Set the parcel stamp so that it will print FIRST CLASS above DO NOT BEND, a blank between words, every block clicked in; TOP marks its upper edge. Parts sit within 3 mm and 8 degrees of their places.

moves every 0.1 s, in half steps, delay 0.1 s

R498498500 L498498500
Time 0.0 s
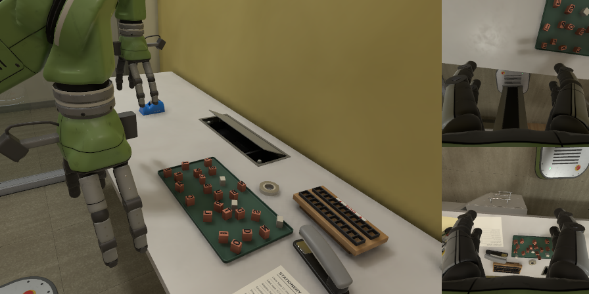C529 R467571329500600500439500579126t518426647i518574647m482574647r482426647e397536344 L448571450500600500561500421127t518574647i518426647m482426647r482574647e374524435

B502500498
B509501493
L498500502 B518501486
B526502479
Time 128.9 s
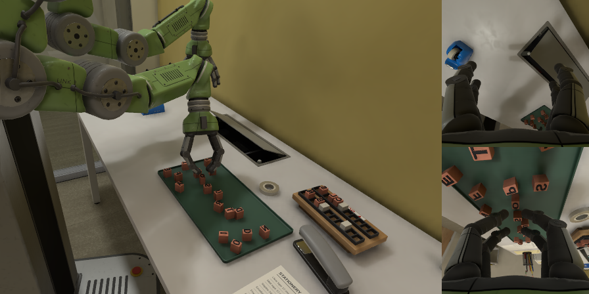C529 R496611422512589456596500527020t518482647i518518646m482518647r482482647e448548385 L484586537500600500595500470127t518574647i518426647m482426647r482574647e434548484

R500526498498502500500
R500528496
R500520498t500503500i500498500m500497500r500503500
R498512498t500506500i500496500m500495500r500505500
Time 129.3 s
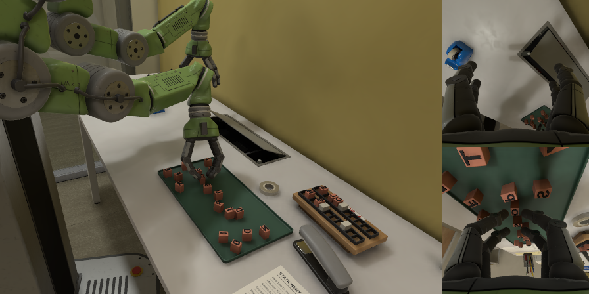C529 R497616422512588454597501526020t518482647i518518646m482518647r482482647e449549386 L484586537500600500595500470127t518574647i518426647m482426647r482574647e434548484

R498506500i500496500m500495500r500505500
Rt500505500i500496500m500495500r500505500
Rt500501499i500499499m500498499r500501499
Rt500504498i500494498m500495498r500505498
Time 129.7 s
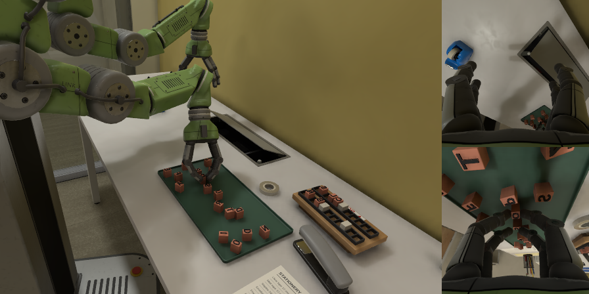C529 R497617422512588455597500526012t518487647i518515647m482512647r482488647e449550386 L484586537500600500595500470127t518574647i518426647m482426647r482574647e434548484

Rt500507497i500490496m500492496r500508496
R498498498
R498490498m500495498r500506498
R498482498i500490497
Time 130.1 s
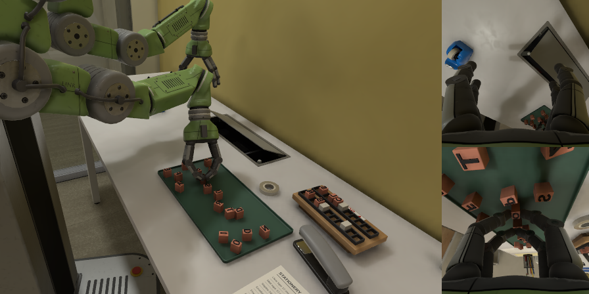C529 R497617422512588455597500526010t518488646i518514646m482507644r482493644e449550386 L484586537500600500595500470127t518574647i518426647m482426647r482574647e434548484

R498472498
R500462496r500503499
R509450493500494500500e499492494
R518446488500488500500e497498492
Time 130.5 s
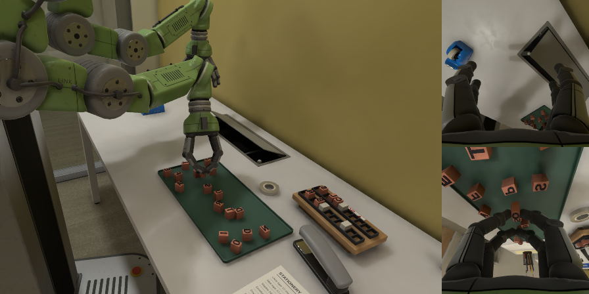C529 R497610422512589455596500526010t518488646i518514646m482507644r482494644e448547386 L484586537500600500595500470127t518574647i518426647m482426647r482574647e434548484

R537452478500476500500
R556462469500464500500
R578480457500450500500
R595492449500438500500
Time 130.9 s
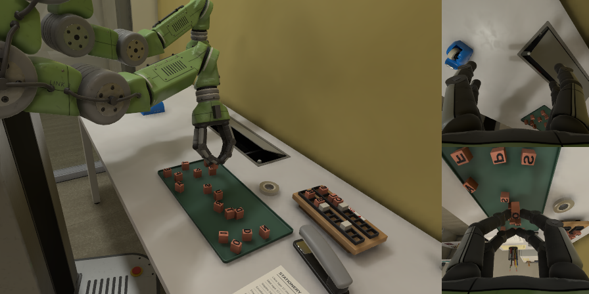C529 R507601418521589459589500546010t518488646i518514646m482507644r482494644e447549382 L484586537500600500595500469127t518574647i518426647m482426647r482574647e434549484

R610498441500428498500
R619498436500422498500
R623498435498418498500
R623498437499418496500
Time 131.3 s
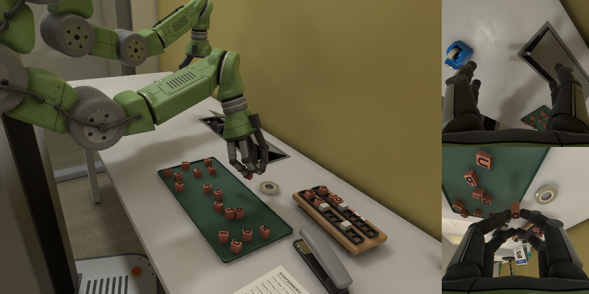C529 R531601406537589475554501584010t518488646i518514646m482507644r482494644e447558376 L484586537500600500595500470127t518574647i518426647m482426647r482574647e434549484

R620498438500418496500
R620500438500420498500
R612502441500424498500
R603504446502430498500
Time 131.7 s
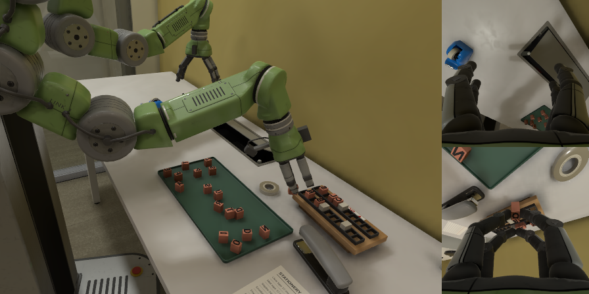C529 R557601395545589500499501600010t518488646i518514646m482507644r482494644e454561374 L484586537500600500595500470127t518574647i518426647m482426647r482574647e434549484

R584504454502442496500
R565504464500456496500
R541502477500470498500
R524498489500482498500
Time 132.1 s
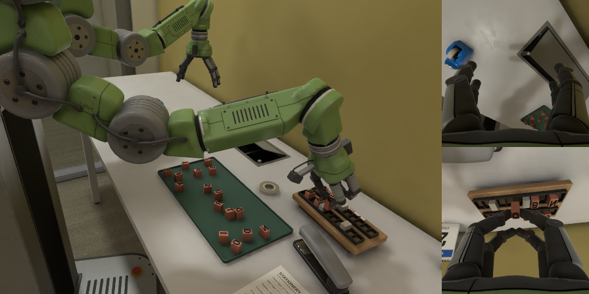C529 R574602387542589518461500592010t518488646i518514646m482507644r482494644e470559371 L485586537500600500595500470127t518574647i518426647m482426647r482574647e434549484

R509498495500492498500
R502502498
R500502498500500500500
hold
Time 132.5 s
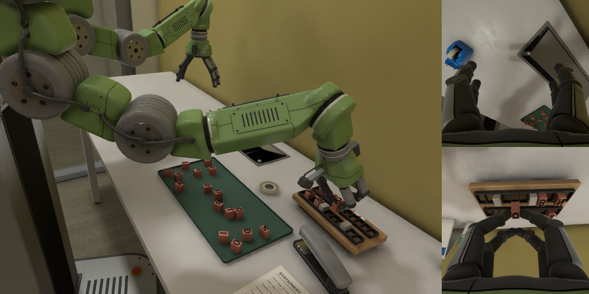C529 R576603386542589520455500589010t518488646i518514646m482507644r482494644e474558370 L484586537500600500595500470127t518574647i518426647m482426647r482574647e434549484

hold
hold
R498508500t500514494i500480491m500486494r500513494e500490500
R498516500t500524488i500467481m500474484r500526484e498494500
R496520500t500529482i500460472m500467476r500533476e498500500
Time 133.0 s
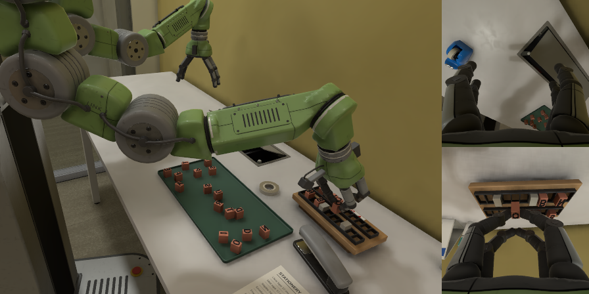C529 R576603386541589520455500590009t518488646i518513646m482506644r482494644e474558370 L484586537500600500595500470127t518574647i518426647m482426647r482574647e434548484

R496518498e500506500
R498514498t500529482i500459472m500467476r500533476e502506500
R498510498m500467477
R498508500
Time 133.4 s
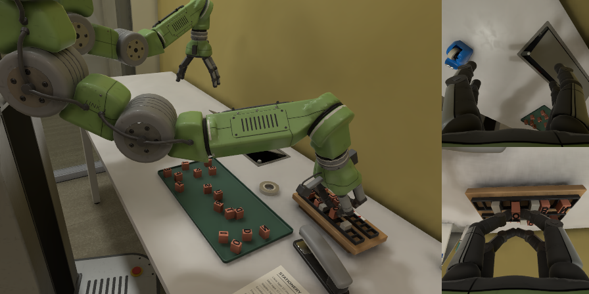C529 R576607386541589520455500590007t518490646i518513646m482505643r482495643e473558370 L484586537500600500595500470127t518574647i518426647m482426647r482574647e434548484

R498506500
R498504500
hold
hold
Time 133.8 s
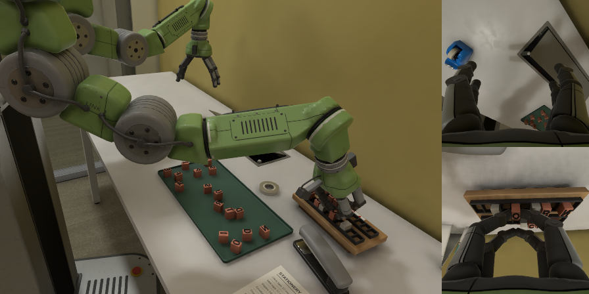C529 R576609386541589520455500590007t518490646i518513646m482505643r482495643e473559370 L484586537500600500595500470127t518574647i518426647m482426647r482574647e434548484

Rt500522488i500467481m500474484r500526484
Rt500508497i500488496m500490496r500510496
Rt500499500i500500501m500501500r500499500
Rt500499500i500501500
Rt500499499i500501499m500501499r500499499
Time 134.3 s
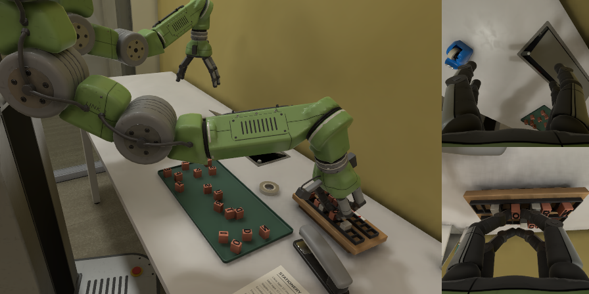C529 R576609386541589520455500590010t518488646i518514647m482506644r482494644e473559370 L484586537500600500595500470127t518574647i518426647m482426647r482574647e434548484

Rt500499499i500502499m500501499r500499499
R498496500t500497500i500503500m500503500r500497500
R498494500t500496500i500503500
R498488500t500497500i500502500m500505501r500495501
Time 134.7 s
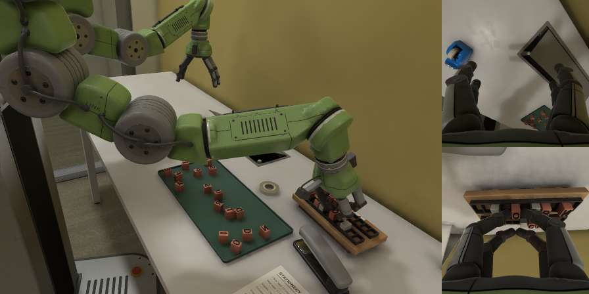C529 R576609386541589520455500590015t518486646i518517646m482508643r482492643e473559370 L484586537500600500595500470127t518574647i518426647m482426647r482574647e434548484

R498482498t500502501i500497500m500503503r500497503
R498480498i500496500m500501503r500499503
R498480498t500504500i500496500r500501502
Rt500506500i500495500m500496500r500504500
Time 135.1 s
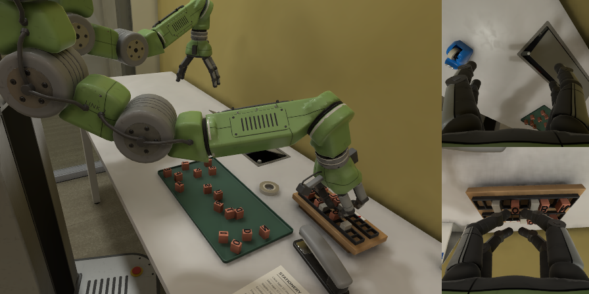C529 R576606386542589520455500590015t518486647i518516646m482513646r482488646e473558370 L484586537500600500595500470127t518574647i518426647m482426647r482574647e434548484

Ri500495500m500495500r500505500
R498500500t500505500i500495500m500495500r500505500
Rt500505500i500495500m500495500r500505500
Rt500504500i500495500m500496500
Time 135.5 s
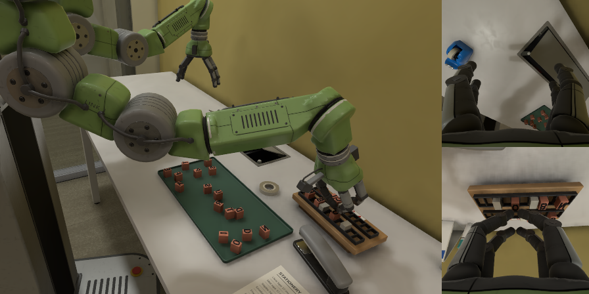C529 R576605386541589520456500590003t518492647i518511647m482508647r482492647e473558370 L484586537500600500595500470127t518574647i518426647m482426647r482574647e434548484

Ri500495500
R498500500t500505497i500493497m500491496r500509496
R496510500t500516492i500478488m500476487r500524487
R494520499t500511495i500485493m500483492r500517492
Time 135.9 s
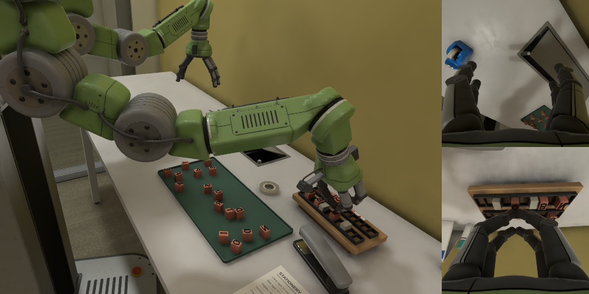C529 R576605386541589520456500590000t518494647i518507647m482506647r482494647e473558370 L484586537500600500595500470127t518574647i518426647m482426647r482574647e434548484

R494524499t500504498i500496498m500494497r500507497
R490532499t501514493i500481490m500479489r500521489
R492532499t501524485i500467478m500465476r500535476
R492526499t501529480i500461470m500458467r500542467
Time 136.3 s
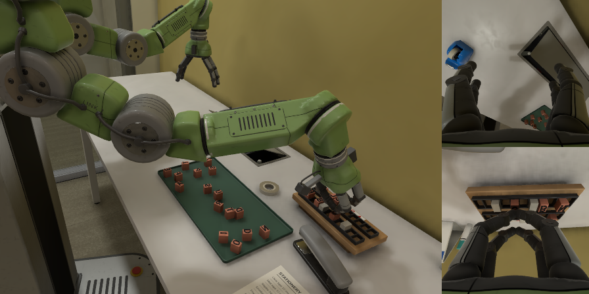C529 R576606386543588520456501590000t518496646i518507646m482506647r482495647e473558370 L484586537500600500595500470127t518574647i518426647m482426647r482574647e434548484

R498506498i500461471
R504484499t501528481m500459468
R506478499
hold
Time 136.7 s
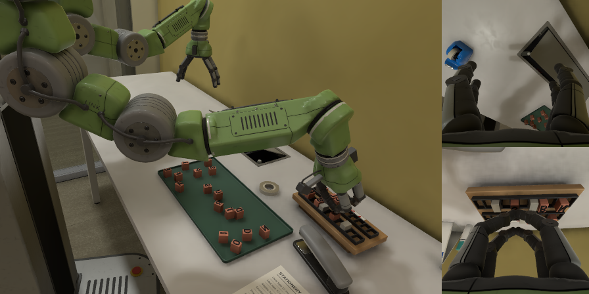C529 R576606386541589520455500590000t518497645i518506645m482505647r482496646e474558370 L485586537500600500595500470127t518574647i518426647m482426647r482574647e434549484

hold
hold
hold
hold
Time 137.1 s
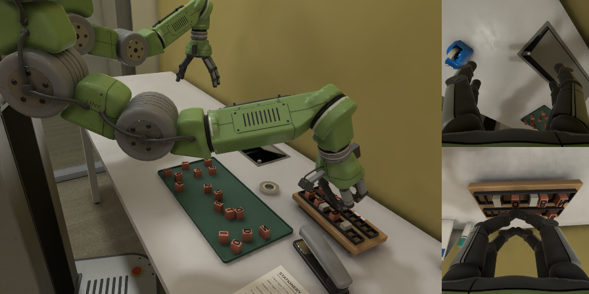C529 R577603386541589520455500590000t518497645i518506645m482505647r482496646e474557370 L484586537500600500595500470127t518574647i518426647m482426647r482574647e434548484

hold
R500500500t500522486i500468479m500466476r500534476
Rt500516491i500476487m500474484r500525484
Rt500509495i500486493m500484491r500516491
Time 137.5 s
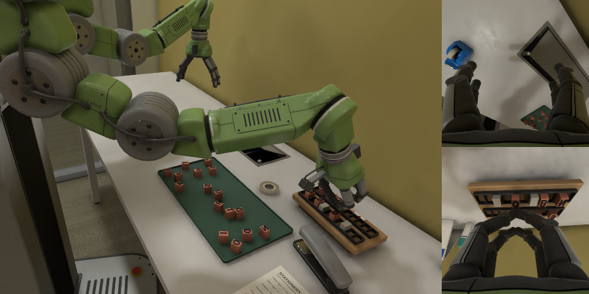C529 R577604386541589520456500590000t518497645i518506645m482505647r482496647e474557370 L485586537500600500595500470127t518574647i518426647m482426647r482574647e434548484

Rt500502498i500496498m500494496r500506496
Rt500499499i500499499m500497497r500503497
R492500503500496504500t500498499i500501499m500499498r500501498
R483500508497492508500t500492501i500507501m500507500r500493500
R463498520493482511500t500485501i500514502m500515501r500484501
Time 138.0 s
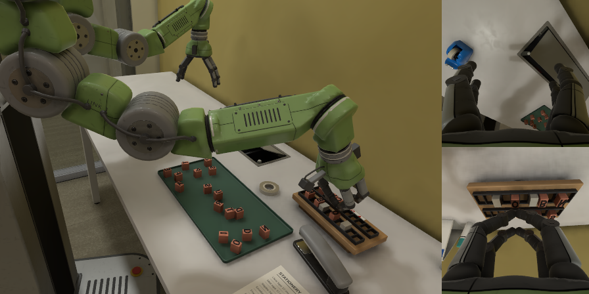C529 R576604386540589521455500589000t518494645i518508645m482507646r482494646e474557370 L484586537500600500595500470127t518574647i518426647m482426647r482574647e434548484

R438500533490470517500t500484501i500515502m500517501r500483501
R413500548488458519500m500512501
R390502557486450518500t500496500i500504500m500505500r500495500
R375502563486442514500t501500500
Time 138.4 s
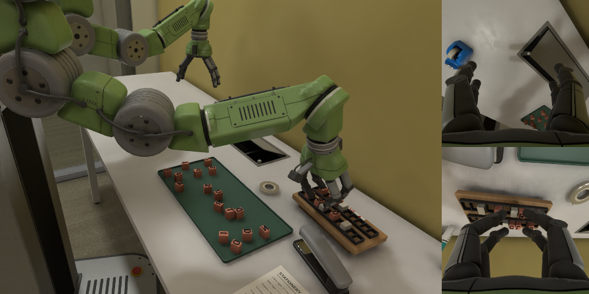C529 R564604393527594521438500578028t518477646i518522647m482522647r482478647e471556372 L485586537500600500595500470127t518574647i518426647m482426647r482574647e434548484

R371502565488440513500t500501500r500501500
R369500564491440509500m500499500
R369500562493440505500t500501500i500499500
R367502562498438504500t500501500r500501500
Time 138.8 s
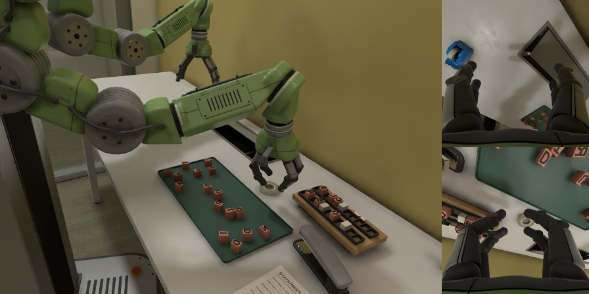C529 R537604406511598519411501546029t518477646i518522647m482523647r482477647e457557374 L484586537500600500595500470127t518574647i518426647m482426647r482574647e434548484

R365500562502438502500m500499500
R366502558506440503500
R366506556510438503500t500501500m500499500r500501500
R368512556516440504500
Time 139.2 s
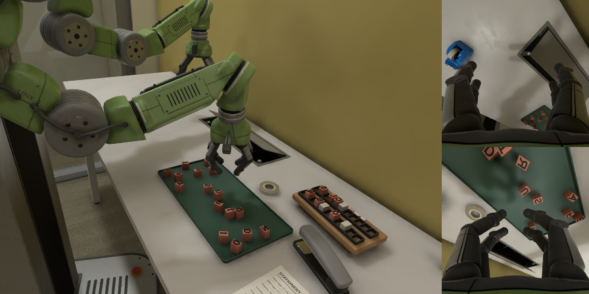C529 R509605418502598521400501504028t518478646i518522647m482522647r482478647e441558370 L484586537500600500595500470127t518574647i518426647m482426647r482574647e434548484

R368518554519440506500
R377522547521444509500
R396524540523452511500
R422520531521462511500
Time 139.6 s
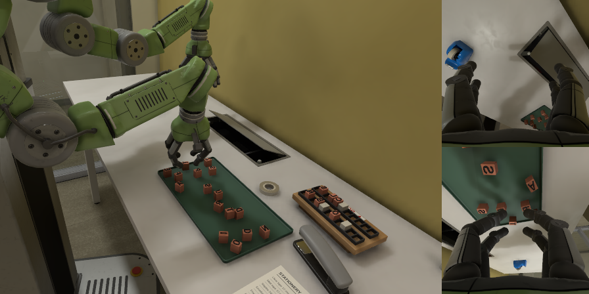C529 R482608429488595530407500463027t518479646i518522647m482521647r482479647e430560363 L484586537500600500595500470127t518574647i518426647m482426647r482574647e435548484

R447514520519474510500
R470508510513486508500
R488504502
hold
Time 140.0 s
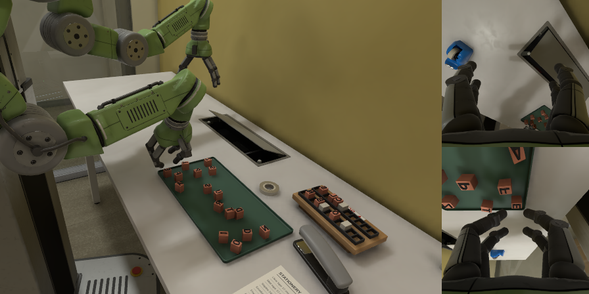C529 R470611434475589538416500445027t518479646i518522647m482521647r482479647e427561360 L484586537500600500595500470127t518574647i518426647m482426647r482574647e434548484

hold
hold
hold
R498512498
R498526498500498500500
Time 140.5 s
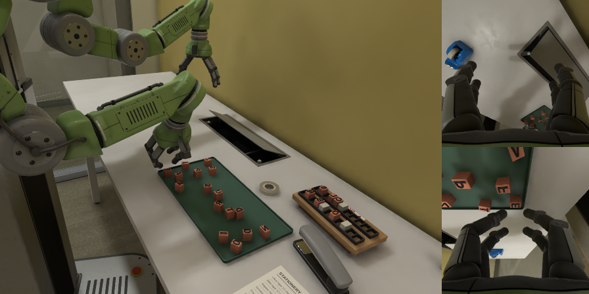C529 R469611434475589538417500445027t518479646i518522647m482521647r482479647e427561360 L484586537500600500595500470127t518574647i518426647m482426647r482574647e434548484

R498528498
R498522498t500502500i500496499m500497500r500503500
R498512498t500504500i500494499m500495500r500505500
Rt500504500i500494500m500495500
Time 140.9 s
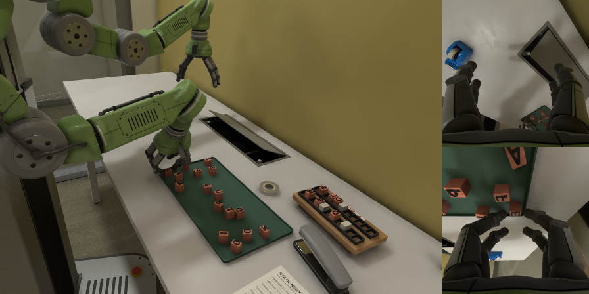C529 R469616434474589538417500444026t518479646i518521647m482521647r482479647e427563360 L484586537500600500595500470127t518574647i518426647m482426647r482574647e434548484

R498500500t500504500i500495500m500495500r500505500
Rt500501499i500498499m500498499r500502499
Rt500504498i500493497m500494497r500506497
Rt500506498i500491496m500492497r500508497
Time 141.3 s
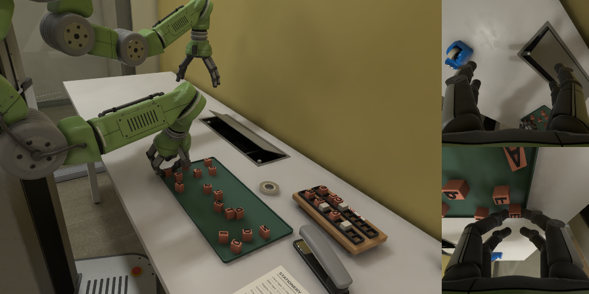C529 R469617434474589538417500444018t518483646i518516647m482515646r482485646e427563360 L484586537500600500595500470127t518574647i518426647m482426647r482574647e434548484

hold
Rt500506498
Rt500507498i500491497m500497499r500503499
R498498498
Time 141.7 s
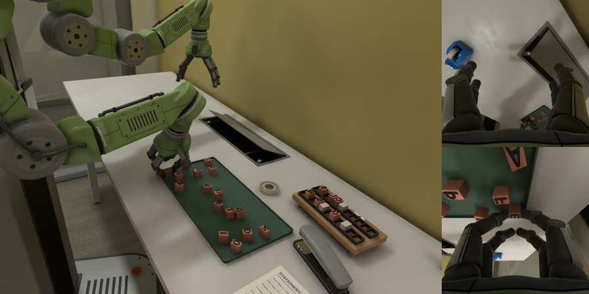C529 R469617434474589538417500444016t518484646i518515646m482508644r482492643e427563360 L484586537500600500595500470127t518574647i518426647m482426647r482574647e434548484

hold
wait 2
R498492498
R498482498
R498472500
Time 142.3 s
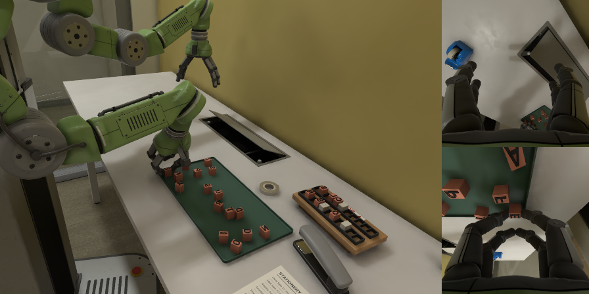C529 R469616434474589538417500444016t518484646i518516646m482507643r482493643e427563359 L484586537500600500595500470127t518574647i518426647m482426647r482574647e434548484

R500462500
R506450497
R517446490
R536452486500502500500
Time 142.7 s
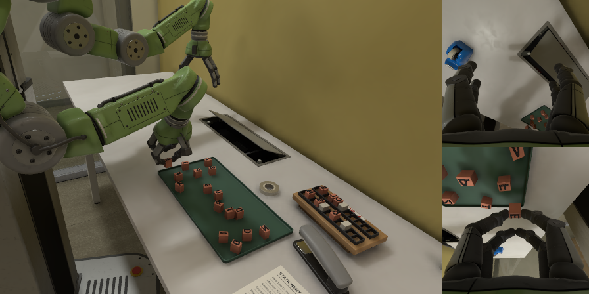C529 R470607434474589538417500444016t518484646i518516646m482507643r482493643e427560360 L484586537500600500595500470127t518574647i518426647m482426647r482574647e434548484

R555464481
R576478471500504502500
R595490465500504500500
R612498459500504500500
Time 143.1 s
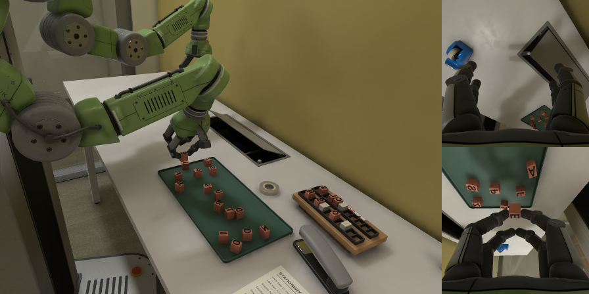C529 R484601429475588539416500446016t518484646i518516646m482507643r482493643e433558365 L484586537500600500595500470127t518574647i518426647m482426647r482574647e434548484

R622500455500504500500
R629498453500506498500
R629498453498506498500
R627498453498506498500
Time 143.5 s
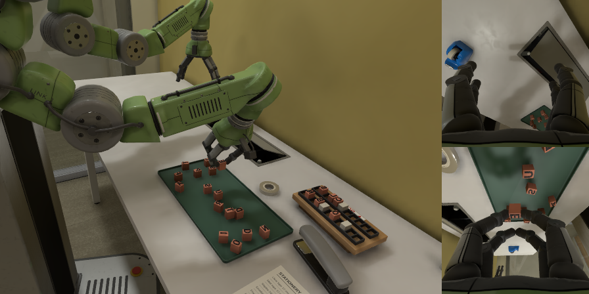C529 R510601421475588540414499449016t518484646i518516646m482507643r482493643e450556372 L485586537500600500595500470127t518574647i518426647m482426647r482574647e434549484

R627498453498506498500
R627500453499506496500
R629502453499506496500
R618504458498506498500
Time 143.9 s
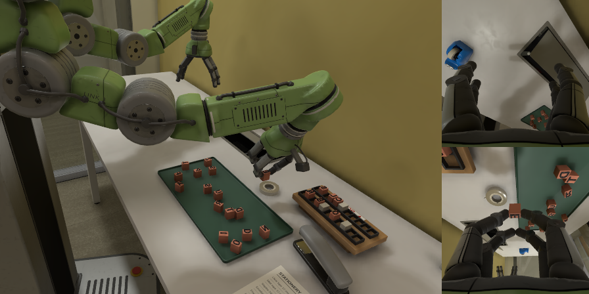C529 R537601411477588541412499452016t518484646i518516646m482507643r482493643e473552374 L484586537500600500595500470127t518574647i518426647m482426647r482574647e434549484

R605504463500506498500
R586504470
R565504476499504496500
R542502485
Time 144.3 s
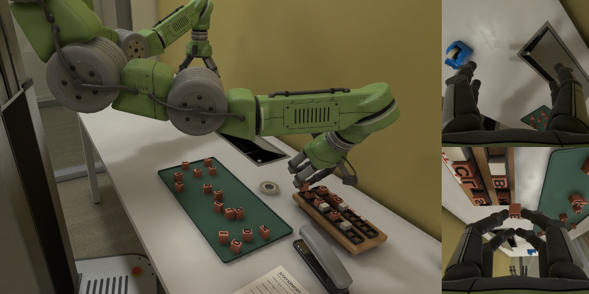C529 R559602404477588542411499454016t518484646i518516646m482507643r482493643e494545372 L485586537500600500595500470127t518574647i518426647m482426647r482574647e434549484

R523500491
R510500497
R504502499
hold
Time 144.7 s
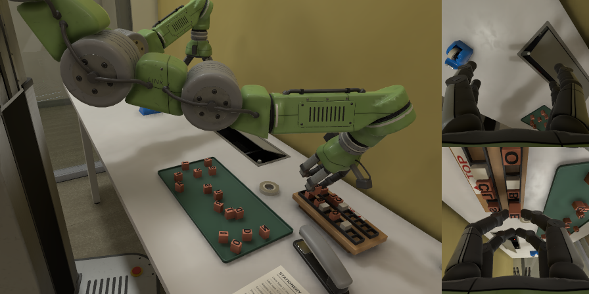C529 R564602402479589541411499455016t518484646i518516646m482507643r482493643e500542372 L484586537500600500595500470127t518574647i518426647m482426647r482574647e434548484

hold
hold
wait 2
R498508500t500514494i500481492m500489495r500511495
R498516500t500524488i500467483m500476486r500524486
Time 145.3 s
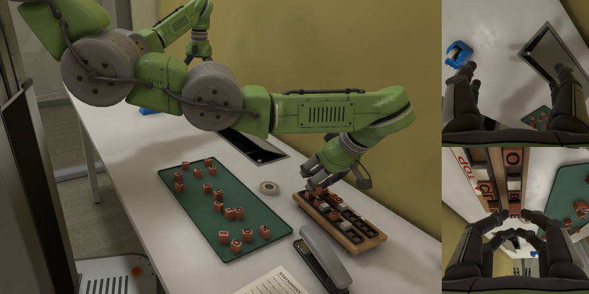C529 R564603402479589541411500455016t518484646i518516646m482507643r482493643e500543372 L484586537500600500595500470127t518574647i518426647m482426647r482574647e434548484

R498520500500498500500t500530483i500460475m500469479r500531479
R498518500i500460475
R498514500t500530483i500459474m500470479r500530479
R498510500
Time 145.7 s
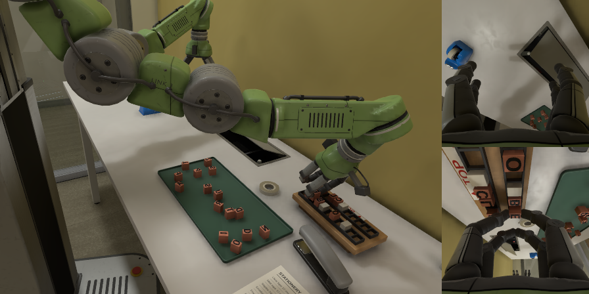C529 R564607403478589541411499454013t518486646i518515646m482505642r482495642e500544372 L484586537500600500595500470127t518574647i518426647m482426647r482574647e434548484

R496508500
R496506500
hold
R498500500
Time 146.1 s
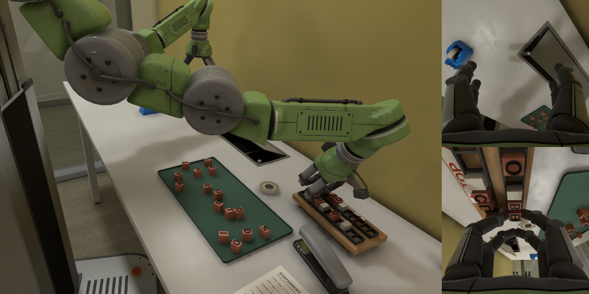C529 R564609402479589541411500455013t519486646i518515646m482505642r482495642e500544372 L484586537500600500595500470127t518574647i518426647m482426647r482574647e434548484

hold
hold
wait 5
R496496500t500516493i500477490m500483491r500516491
Rt499500500i500499500m500499500r500501500
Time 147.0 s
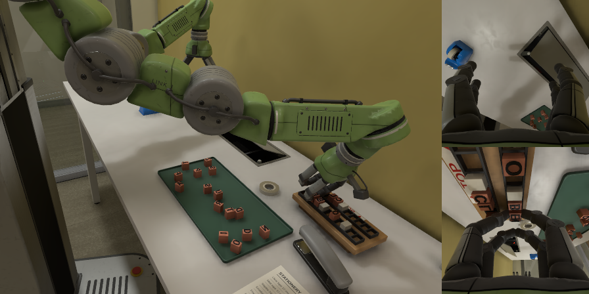C529 R564609403479589541411500455013t519486646i518515646m482505642r482495642e500544372 L484586537500600500595500470127t518574647i518426647m482426647r482574647e434548484

R498498500t500499500i500501500m500501500r500499500
Rt500499500i500501500m500501500r500499500
Rt500499499i500501499m500501499r500499499
Rt500498499i500501499m500502499r500498499
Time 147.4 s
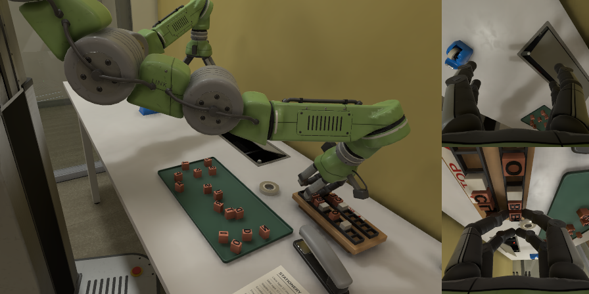C529 R564609403479589541411500455018t518483646i518518647m482507643r482493643e500544372 L484586537500600500595500470127t518574647i518426647m482426647r482574647e434548484

R498496500t500496500i500503500m500503500r500498500
R498494500t500497500i500502500r500498500
R496488500t500499501m500507502r500493502
R496482500i500498501m500505504r500495504
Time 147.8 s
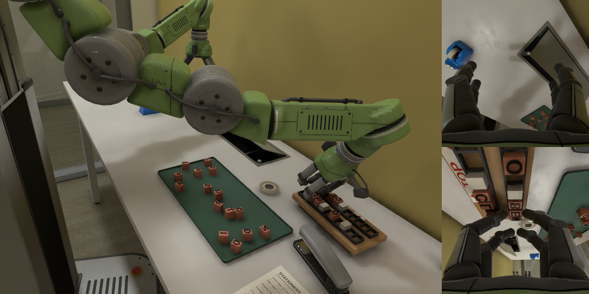C529 R564608403479589541411500455024t518480646i518520646m482510643r482491643e500544372 L484586537500600500595500470127t518574647i518426647m482426647r482574647e434548484

R498480498t500503501i500496501m500502504r500497504
R498480498t500504500m500499502r500500502
Rt500505500i500495500m500495500r500504500
Rt500505500i500494500m500494500r500505500
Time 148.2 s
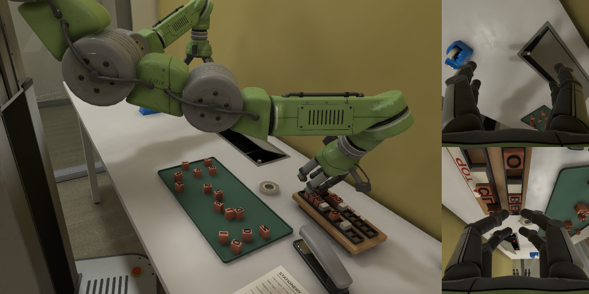C529 R564604403479589541411500455017t518483646i518516647m482513647r482486647e500543372 L484586537500600500595500470127t518574647i518426647m482426647r482574647e434548484

R498500500t500504500i500494500m500495500r500505500
Rt500504500i500494500m500495500r500505500
Rt500505500i500494500m500495500r500505500
Ri500494500r500505500
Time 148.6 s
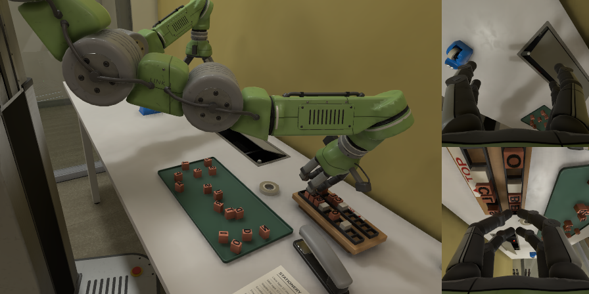C529 R564605403479589541411500455005t518489646i518510647m482507647r482492647e500543372 L484586537500600500595500470127t518574647i518426647m482426647r482574647e434548484

R496500500t500504500
R496510500t500505500i500497499
R494520499t500503499i500494497m500493497r500507497
R492524497t500512494i500480490m500479489r500521489
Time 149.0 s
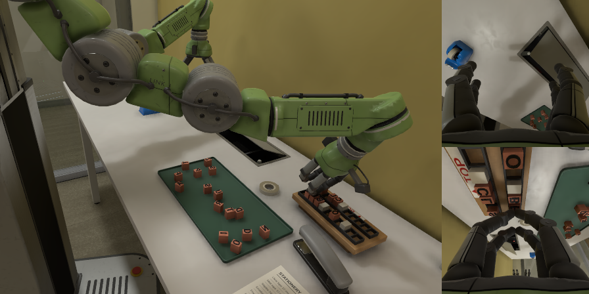C529 R564605403479589541411500455000t518493647i518506647m482507648r482493648e500543372 L484586537500600500595500470127t518574647i518426647m482426647r482574647e434548484

R488532497t500514492i500478488m500477487r500523487
R490532497t500523486i500465477m500464475r500536475
R494526497t501528481i500459469m500458466r500541467
R500504498t501527482i500460470m500458467
